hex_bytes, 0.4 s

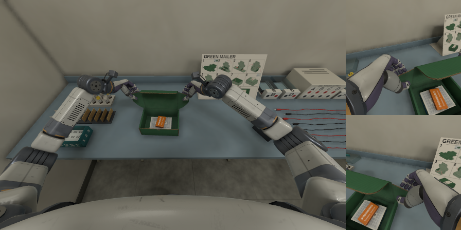R 63 454 487, -57 82 3, 4 0 100, 29, tips 15 25 124, 21 69 125, 4 69 125, -12 70 121, -28 71 109. L -201 454 496, 57 82 0, -1 0 -100, 29, tips 15 -25 124, 21 -68 126, 4 -69 125, -13 -70 121, -27 -72 109. Base. Head 0 52. Camera 636, 0 79 62, 100 0 0

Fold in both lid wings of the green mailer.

800800800800800800D1D80282A8008007C98008007C98008007C98008007BB801800800800800800800D4B8027D180080084D7F9800837800800837800800844800800800800800800
